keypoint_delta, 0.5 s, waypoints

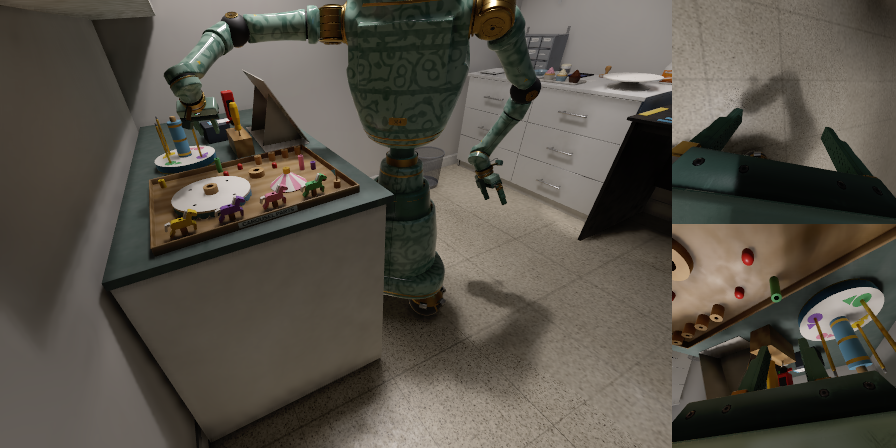R -440 279 1021, -11 81 58, -98 0 -18, 40. L 648 695 1173, 41 89 -23, 15 -31 -94, 110. Base. Camera 1233, -4 55 83, 100 6 0

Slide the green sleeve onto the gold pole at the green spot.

R500602495498500500498501499 L500500500
